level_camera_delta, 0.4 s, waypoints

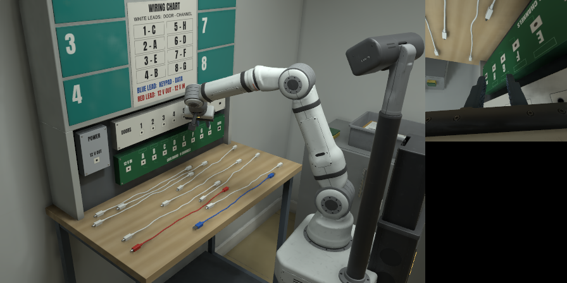R -27 581 1476, 12 74 67, -98 0 18, 33. Base. Camera 774, 1 41 91, 100 -2 0

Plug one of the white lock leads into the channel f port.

R501599500 B500500500
